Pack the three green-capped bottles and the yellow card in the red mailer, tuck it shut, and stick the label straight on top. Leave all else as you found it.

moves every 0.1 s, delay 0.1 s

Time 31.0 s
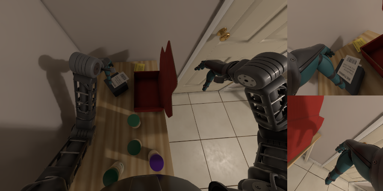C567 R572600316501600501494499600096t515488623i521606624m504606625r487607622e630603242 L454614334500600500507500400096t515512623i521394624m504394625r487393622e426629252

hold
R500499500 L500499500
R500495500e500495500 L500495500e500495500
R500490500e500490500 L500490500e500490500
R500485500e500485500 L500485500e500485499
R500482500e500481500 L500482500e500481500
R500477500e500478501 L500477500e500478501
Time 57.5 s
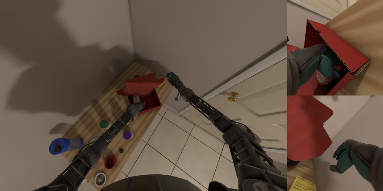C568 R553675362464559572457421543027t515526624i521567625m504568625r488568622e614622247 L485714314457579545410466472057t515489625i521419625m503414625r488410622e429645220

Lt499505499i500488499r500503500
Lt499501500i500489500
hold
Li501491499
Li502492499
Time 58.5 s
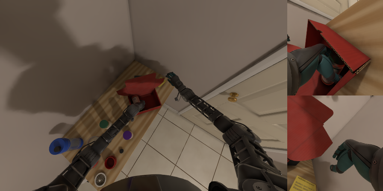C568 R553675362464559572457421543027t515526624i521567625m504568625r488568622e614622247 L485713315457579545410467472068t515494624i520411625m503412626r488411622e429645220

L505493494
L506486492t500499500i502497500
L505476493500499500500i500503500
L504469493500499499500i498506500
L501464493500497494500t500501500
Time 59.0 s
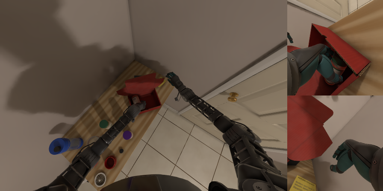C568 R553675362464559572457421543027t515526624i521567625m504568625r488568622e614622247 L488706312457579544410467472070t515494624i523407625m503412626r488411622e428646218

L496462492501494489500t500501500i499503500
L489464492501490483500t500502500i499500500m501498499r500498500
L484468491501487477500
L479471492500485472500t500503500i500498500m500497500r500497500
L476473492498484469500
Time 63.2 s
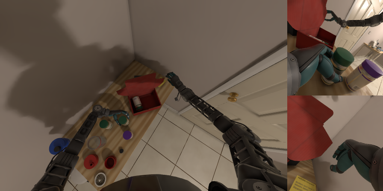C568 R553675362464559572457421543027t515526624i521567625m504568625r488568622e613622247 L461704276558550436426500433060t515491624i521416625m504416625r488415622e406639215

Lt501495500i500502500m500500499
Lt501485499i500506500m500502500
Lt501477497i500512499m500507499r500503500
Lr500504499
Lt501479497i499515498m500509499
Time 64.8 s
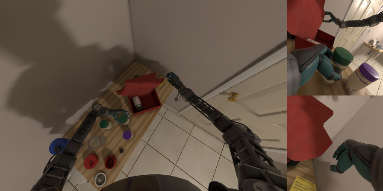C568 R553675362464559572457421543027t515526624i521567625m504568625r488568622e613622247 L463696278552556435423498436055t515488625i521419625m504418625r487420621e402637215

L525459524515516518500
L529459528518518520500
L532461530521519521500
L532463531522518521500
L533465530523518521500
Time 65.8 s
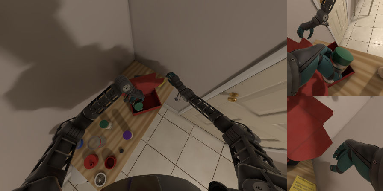C568 R553675362464559572457421543027t515526624i521567625m504568625r488568622e613622247 L490661309467594490409465476055t515488625i521419625m504418625r487420621e417622256

L533479519523511516500t501478497
L528484516519509513500
L520489511514507510500
L514492507510505507500
L507496504506502503500
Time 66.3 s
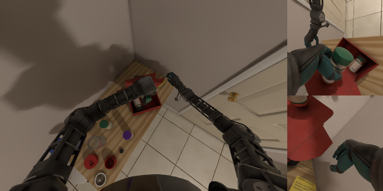C568 R553675362464559572457421543027t515526624i521567625m504568625r488568622e613622247 L503652319446579528416451476055t515488625i521419625m504418625r487420621e429616265

hold
hold
hold
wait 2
R500501500 L500501500
R500506500e500507499 L500506500e499505502
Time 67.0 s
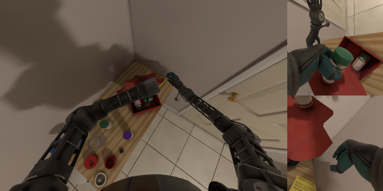C568 R553675362464559572457421543027t515526624i521567625m504568625r488568622e613622247 L505651319445578531417451475055t515488625i521419625m504418625r487420621e430616266

R500513500e501514499 L500513500e499512502
R500521500e501521499 L499520499e500520501
R500525500e499523501 L500524499e500523499
R500529500e497525501 L500528500e500525499
R500528500e498525501 L500528500e501524499
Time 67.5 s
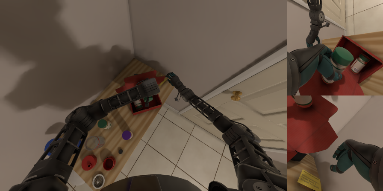C568 R550676363465559572457421544027t515526624i521567625m504568625r488568622e610622248 L502652320445578531416451476055t515488625i521419625m504418625r487420621e426615267

R500524500e499524500 L500525500e500524500
R500521500e500522500 L500522500e501522500
R500520500e501521500 L500519500e501521500
R500521500e501521500 L500519500e501521501
R500522500e500523500 L500521500e501522501
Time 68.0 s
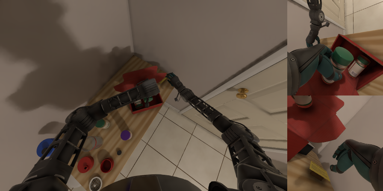C568 R553679362465559573457421544027t515526624i521567625m504568625r488568622e611625247 L504655320445578532416451477055t515488625i521419625m504418625r487420621e428618267

R500523500e500523500 L500523500e500522500
R500522500e500522500 L500522500e501522500
R500521500e500522500 L500521500e501521500
R500520500e501521500 L500520500e501521501
R500518500e503521499 L500517500e500520501
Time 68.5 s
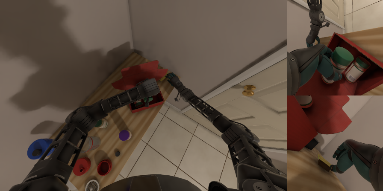C568 R551678361465559572457421544027t515526624i521567625m504568625r488568622e610624246 L502654319445578532416451477055t515488625i521419625m504418625r487420621e427616266

R500511500e503516499 L500511500e501516502
Re502508499
hold
hold
hold
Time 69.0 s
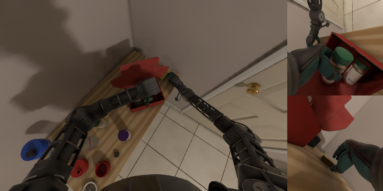C568 R552673362465559572457421544027t515526624i521567625m504568625r488568622e612620247 L504649320445578532416451476055t515488625i521419625m504418625r487420621e428613267

L500501500
R500501501
R499502502500501500500 L502503501
R496503505 L505506502
R494504509 L508514504
R493505513 L510522506499500501500
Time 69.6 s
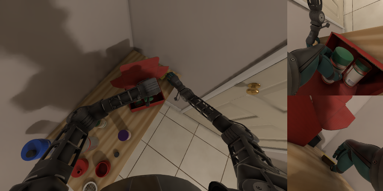C568 R551674364466559573457421544027t515526624i521567625m504568625r488568622e610621248 L505651321445578532416451476055t515488625i521419625m504418625r487420621e430613267

R492505515 L508530507
R492504516 L504534507500500500500
R493502513 L501536505
R495501509t500499501 L499534504
R498501505 L498527502i499513498m501508498r501502501
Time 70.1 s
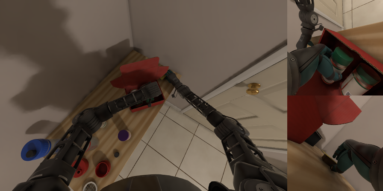C568 R548675371465559573457421544025t515527624i521567625m504568625r488568622e603621254 L507668324445577531417450477055t515488625i521419625m504418625r487420621e434617265

L496520499
L492512498
Rt500497501 L488507496
L486503495
L483503494
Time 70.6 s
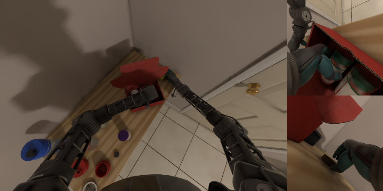C568 R548675372466559573457421544025t515528625i521567625m504568625r488568622e603621255 L503674323445577532416450477055t515489625i520419625m504418625r488420622e430619262

L482502494
Rt500496500 L482502494
L485502495
L489502496t501477496i500512499r500503500
L493502498
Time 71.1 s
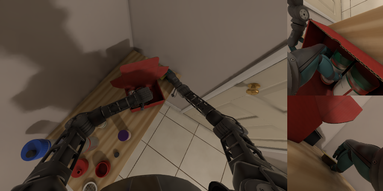C568 R548675372466559573457421544025t515527624i521567625m504568625r488568622e603621255 L497674321445577532416451477055t515489625i520419625m504418624r488420622e423620260

Rt500495500
Rt499495501
Rt500498501i500498500m500498500r500498500 Lt500479497i500511499m500507499
Rt500502501i500496500m500495500r500495500 Lt500491500i500505500m500503500r500501500
Rt500504500i500496500 Lt500501500i500499500m500499500r500499500
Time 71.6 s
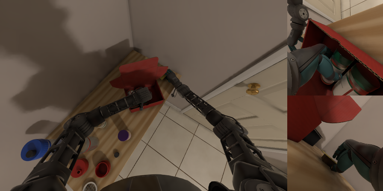C568 R548675372466559573457421544023t515528624i521565625m504566625r488566622e603621255 L496674321445577532416450477055t515489625i520420625m504418624r488420622e423620260

Rt500505500i500496500m500495500r500495500 Lt500502500i500497500m500497500r500497500
Rt500505500i500495500m500495500r500495500 Lt500504500i500494500m500495500r500495500
Rt500504500m500495500r500495500 L499502499t500505500i500491500m500494500r500492500
Rt500504500i500495500m500495500r500495500 Li501490500m500497501
Rt500505500i501500500m500495500r500495500 Lt500505500i501489500r500497499
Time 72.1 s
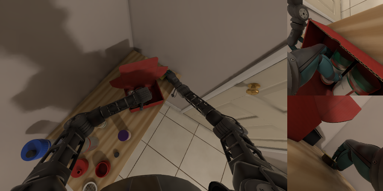C568 R547675372466559573457421544010t515534624i521560626m504558625r488558622e603621255 L496674321445577532416450477061t515492625i520419625m504412625r488412622e423620260

Rt500505500i500501500m500495500r500495500 Li502488500
Rt500505500m500500499r500495500 Lt500506500i502487500
Rt500506498i500495499m500498499 Li502486500
Rt501509496i500492498m500496498 Li502485499
Rt501510496i500491498m500494498r500498500 Lt501505499i502484499
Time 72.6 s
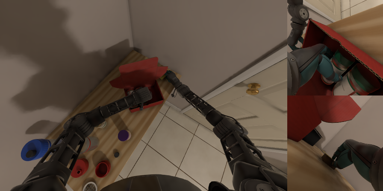C568 R547675372466559573457421544004t515539624i521559625m504557626r488552622e603621255 L496673321445577532416450476063t514494625i521418626m504413625r488412621e423620260

R500498499m500493498 L501502497i502483499
R501495498t501510497i499492498 L504499496i502482498
R504488497t501511496i499492497 L507490494i502482498
R508481497t501512496i499491497 L510481492t501500500
R517476498t501512496i500491497m501495498r500497498 L510470494t500497501i501495499
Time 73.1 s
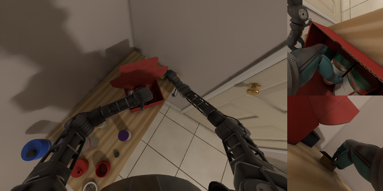C568 R549671371466559573457421544000t516542623i521555625m503554625r488551622e607620253 L498670319445577531416450477076t515498624i523400624m504413625r488412621e424619261

R525475499t501512496i500491497r500496498 L508464497i499509501
R526480499t501512495i499490496m501495497 L505466498i498512502
R522486499t501513495i499488496 L504475498i499510501
R512493499t501514494i499488495m500495498 L501486499
R505497500t501515494i499487495m500495498 L500494500i500502500
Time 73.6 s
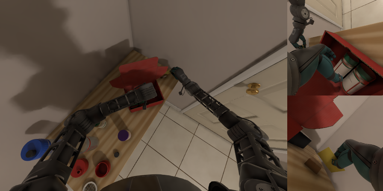C568 R559662370466560573457421544000t516543623i521555626m504552624r487549621e616614250 L501656318445577531416450477068t515495625i521412625m504413625r488412621e425616264

hold
hold
hold
R500499500 L501500500e499496502
R500495500e501493501 L500495500e499492502
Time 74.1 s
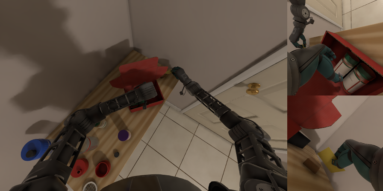C568 R560662370466559573457421544000t516544623i520555625m504552625r487549621e616614250 L501655318445577531417450477067t515495625i521412625m504413625r488412621e425615265

R500488500e501486501 L500488500e499487501
R500480500e501480501 L500480500e500481500
R500475500t500514494i500487494e502476499 L500475500e500476501
R500472500e503475499 L500471500e500475502
R500474500e502477499 L500474501e501477501
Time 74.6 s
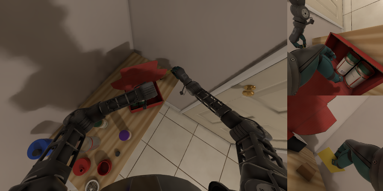C568 R558659369466559573458421544000t516544623i520555625m504552625r487549621e615611249 L499653316445577531417450477067t515495625i521412625m504413625r488412621e423613264

R500477500e501478499 L500477501e501478500
R500480499e500479500 L500480500e500479500
R500480500e500479500 L500480499e500479500
R500480500e500479500 L500480500e500479500
R500479500e500479500 L500479500e500479500
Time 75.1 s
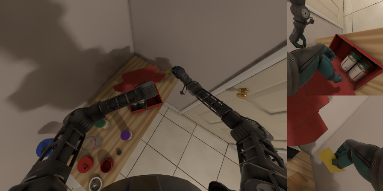C568 R560660370466559573458421545000t516544623i520555625m504552625r487549621e617613250 L501654318445577531416450477067t515495625i521412625m504413625r488412621e425615266

R500480500e500479500 L500480500e500479500
R500480500e500479500 L500479500e500479500
R500481500e499480500 L500482500e500480499
R500486500e497482501 L500486500e500482498
R500494500e497489501
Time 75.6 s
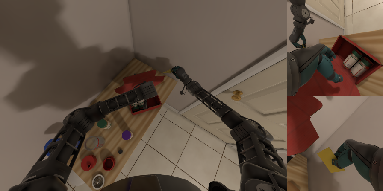C568 R558658371465559573457421544000t516544623i520555625m504552625r487549621e615610251 L499652318445577531417450476067t515495625i521412625m504413625r488412621e423612265

hold
Rt499513494i500486494r501498499
hold
hold
hold
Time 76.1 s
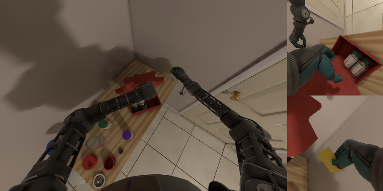C568 R558663367465559573457421544000t515543623i521554625m504552625r488549621e615614248 L500656314445577531417450476067t515495625i521412625m504413625r488412621e424616261

L492497498503501499500m500499500r500499500
L484494495507502498500t500501500i500499500m500498500r500498500
L469492490511504497500
L459491485513505496500t500502500i500497500m500497500r500498500
L447491481513504494500r500498500
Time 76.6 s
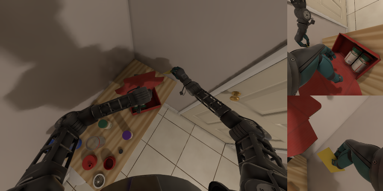C568 R558663367465559573457421544000t515543623i521554625m504552625r488549621e615614248 L489653311450575544413457474070t515495625i521411626m504411625r488410621e409616255

L440492478511503491500t500503500i500497500m500497500r500497500
L438495477505501488500
L440499477496500486500t500503500i500497500m500497500r500497500
L445504479487497482500m500498500
L449507481479495479500t500503500i500497500m500498500r500498500
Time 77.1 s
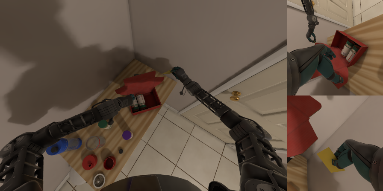C568 R558662367465559573457421544000t515543623i521554625m504552625r488549621e615614248 L461652300468583546406478474078t515499625i521407626m504407625r488406621e375605229

L453510482474493478500
L456511483472492477500t500502500m500498500r500498500
L459515483470490477500
L460518483469489478500
L462522482468489478500
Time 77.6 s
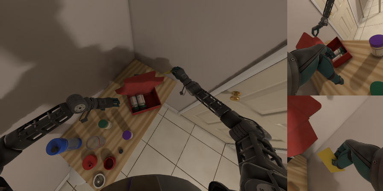C568 R558663367465559573457421544000t515543623i521554625m504552625r488549621e615614248 L439660290502600499406501465082t515502625i521405626m504405625r488404621e363590214

Rt499513495m500496498 L464525481468488479500
L466528480468487480500
L467531479468486482500
L471531480470487485500
L475528482474488488500
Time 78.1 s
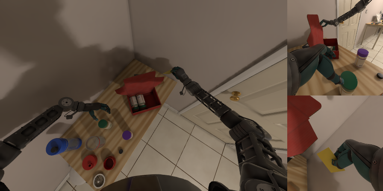C568 R558663367465559573457421544000t515543623i521554625m504552625r488549621e615614248 L423673277539580453419505442082t515502625i521405626m504404625r488404621e364595212

L482522486481491491500
L487516490487494494500
L494508495493497497500
L498503499
hold
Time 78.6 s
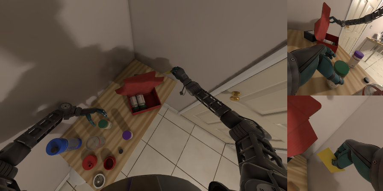C568 R558663367466559573457421544000t515543623i521554625m504552625r488549621e615614248 L418680272551564442425500434082t515502625i521405626m504404625r488404621e367601212

hold
hold
L501503499
L502507497t500501500
L505514495t500496501i500502501m500501500
L506518494t500501500i500499500m500500499r500501500
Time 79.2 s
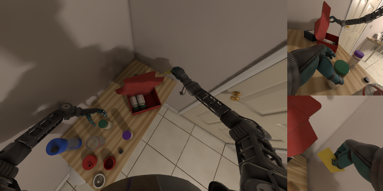C568 R558663367465559573457421544000t515543623i521554625m504552625r488549621e615614248 L418682272551564443425500434083t515502625i521405626m504404625r488404621e367602212

L508523492t500496500i500502500m500501500
L507525491t500500499i500500499
L508525491500500501500t500496500i500502500m500503500
Rt499513495i499486493m501497498 L507521493t500502500i500499500m500501500
L505516495t500502500
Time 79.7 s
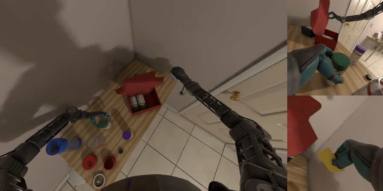C568 R558663367466559573457421544000t515543623i521554625m504552625r488549621e615614248 L422693268550564442425500434077t515499625i521406626m504407625r488405621e371608213

L503511496m500499500
Lm500499500
hold
hold
Lt500490500i500511500m500512500r500512500
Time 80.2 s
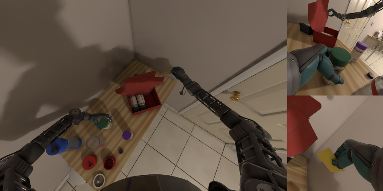C568 R558663367465559573457421544000t515542623i521554624m504552624r488549621e615614248 L423697266550564442425499434080t515501625i521405626m504406625r488405621e372610213

hold
Lt500490500i500510500m500512500r500512500
Lt500491500r500505500
Li500504500m500501500r500505500
Lt500503500i500504500
